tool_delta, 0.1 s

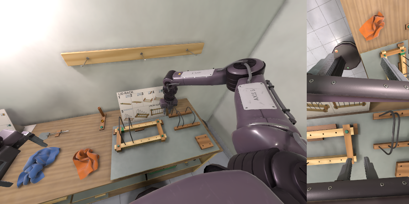R 100 575 478, 0 100 0, 97 0 23, 28. L -434 393 104, 0 100 0, 17 0 99, 110. Base. Camera 822, 0 70 71, 100 0 0

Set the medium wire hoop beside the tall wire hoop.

R509560500500500500500 L500500500 B500500500
